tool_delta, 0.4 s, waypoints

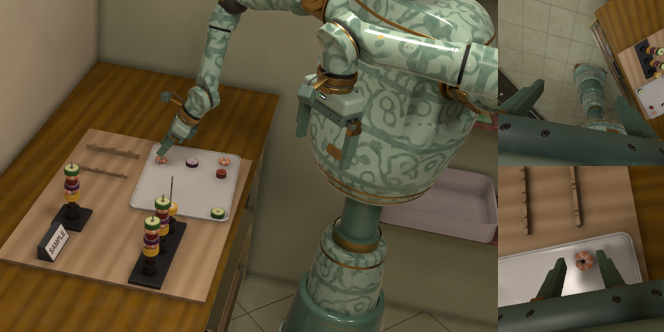R -111 1186 1907, -50 87 4, 9 0 100, 47. L 216 694 1172, 0 100 0, -59 0 81, 110. Base. Camera 1254, 6 54 84, 99 -12 0

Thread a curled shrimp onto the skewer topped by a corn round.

R483501527500500500500 L500500500 B500500500
